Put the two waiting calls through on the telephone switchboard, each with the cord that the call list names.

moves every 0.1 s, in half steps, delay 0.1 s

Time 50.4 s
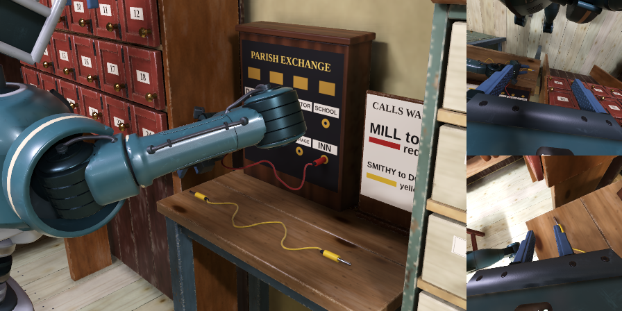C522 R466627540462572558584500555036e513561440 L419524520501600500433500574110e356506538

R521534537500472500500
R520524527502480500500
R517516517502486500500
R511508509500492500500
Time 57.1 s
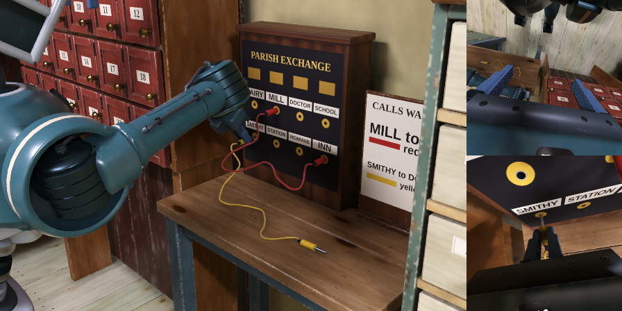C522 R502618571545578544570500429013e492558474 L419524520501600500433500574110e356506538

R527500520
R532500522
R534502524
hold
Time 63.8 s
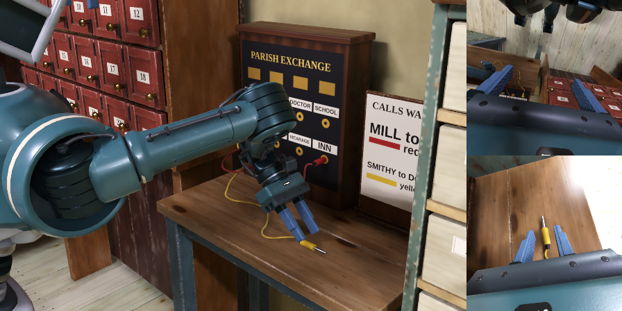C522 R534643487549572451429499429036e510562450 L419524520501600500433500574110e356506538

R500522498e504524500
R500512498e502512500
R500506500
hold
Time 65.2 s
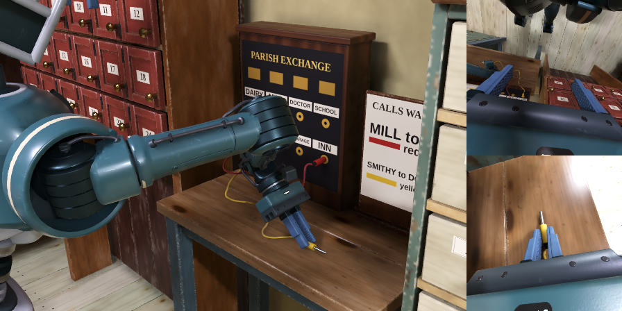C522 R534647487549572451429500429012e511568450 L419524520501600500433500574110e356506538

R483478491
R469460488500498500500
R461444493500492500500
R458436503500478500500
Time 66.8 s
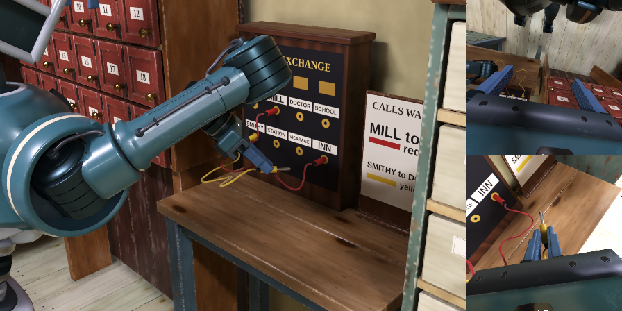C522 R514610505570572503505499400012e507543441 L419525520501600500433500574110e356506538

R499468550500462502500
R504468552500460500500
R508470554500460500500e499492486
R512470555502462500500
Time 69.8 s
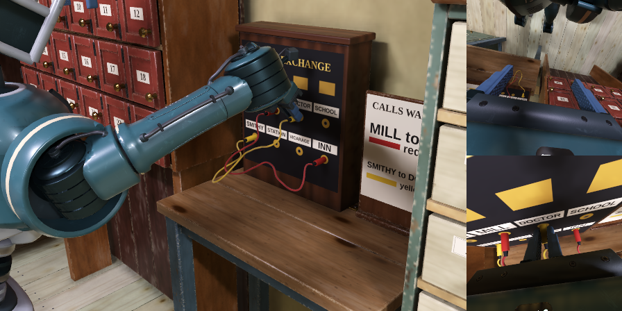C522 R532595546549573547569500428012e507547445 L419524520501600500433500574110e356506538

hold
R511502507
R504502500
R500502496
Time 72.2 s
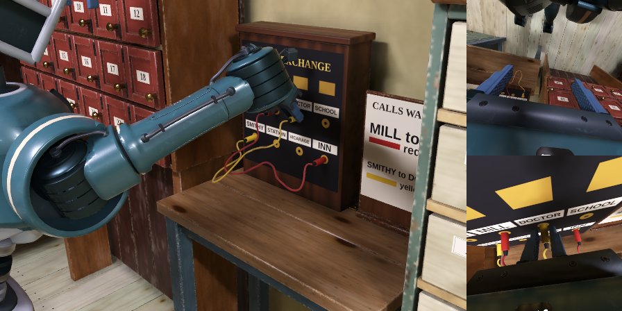C522 R531595546550572548570500428024e508547444 L419525520501600500433500574110e356506538

R481476481
R472468476500500500539
R464460468
R455458461
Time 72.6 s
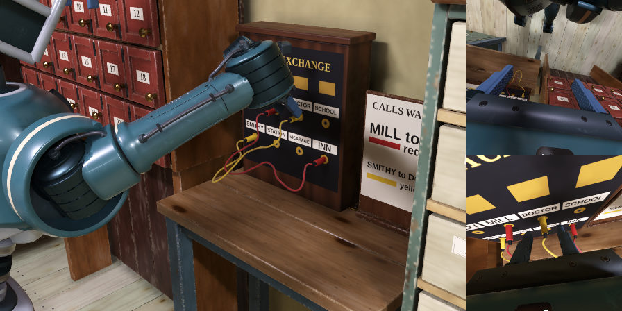C522 R527590541550572548569500428049e508544440 L419525521501600500433500574110e356506538

R451462457
R449466455
R449472455e490472465
R451476457
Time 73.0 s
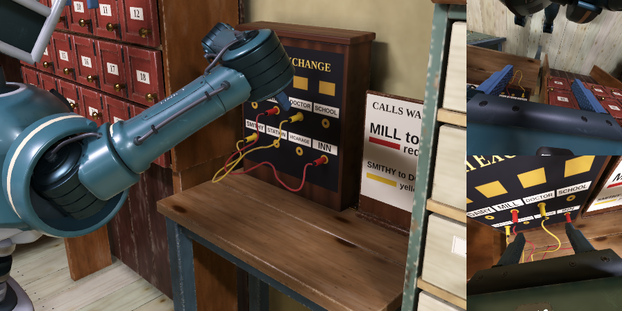C522 R517581531550572548570500428075e507539432 L419525520501600500433500574110e356506538

R459482465
R470488474
R481494481
R487496489
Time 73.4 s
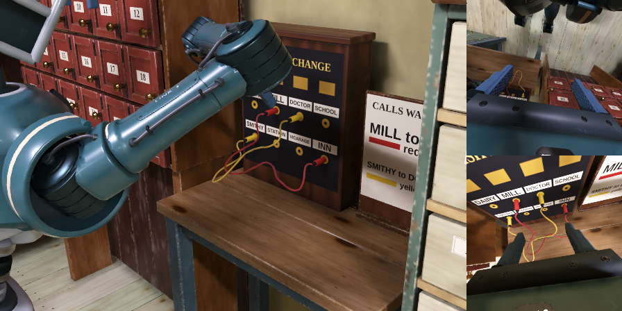C522 R509578524550572548569500428075e506535426 L419524520501600500433500574110e356506538

R494498494
hold
hold
hold
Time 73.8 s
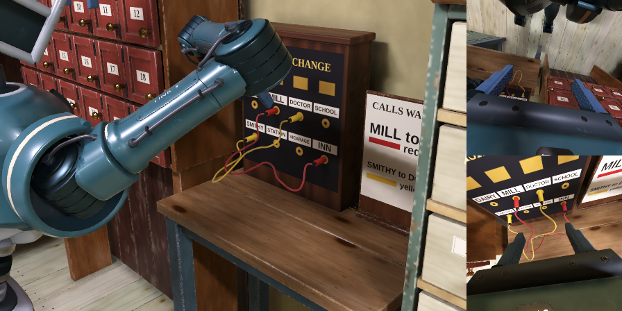C522 R508578523550572548569500428075e505535425 L419524520501600500433500574110e356506538

hold
hold
hold
hold
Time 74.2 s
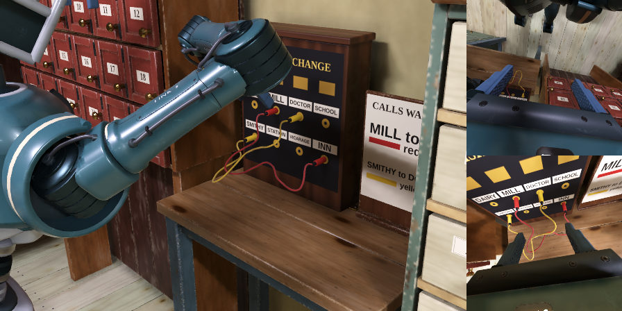C522 R508578523550572548569500428075e505535425 L419524520501600500433500574110e356506538

hold
hold
hold
hold
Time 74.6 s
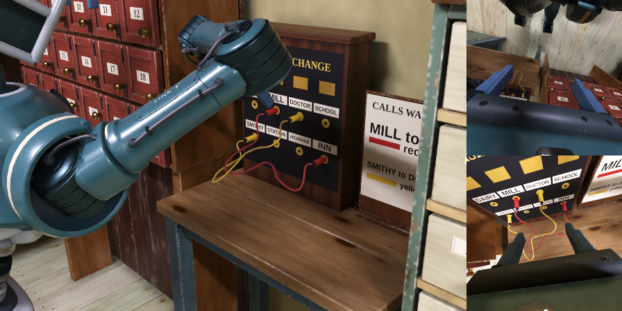C522 R508578523550572548569500428075e505535425 L419524520501600500433500574110e356506538

hold
hold
hold
hold
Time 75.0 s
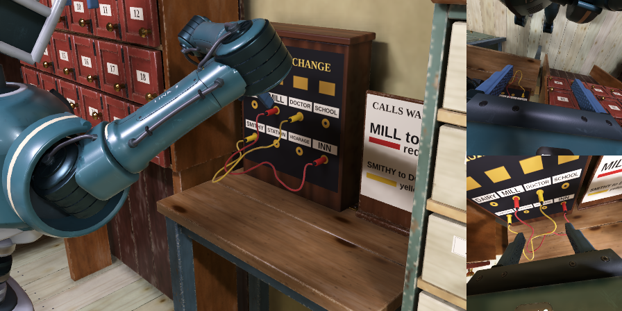C522 R508578523550572548569500428075e505535425 L419524520501600500433500574110e356506538

done
